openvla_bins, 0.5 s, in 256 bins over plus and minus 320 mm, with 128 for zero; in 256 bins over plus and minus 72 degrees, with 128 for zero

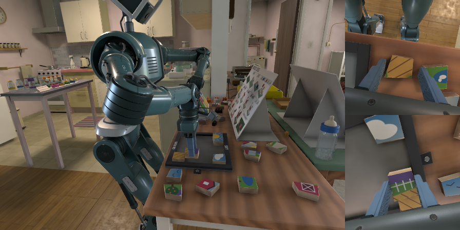R 73 125 724, 11 95 29, -24 31 -92, 43. L 72 34 1027, -20 90 38, 26 -32 91, 59. Base. Camera 405, -5 -95 -32

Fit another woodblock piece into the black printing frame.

127 136 130 128 128 128 93 128 134 130 127 128 128 137 128 128 128
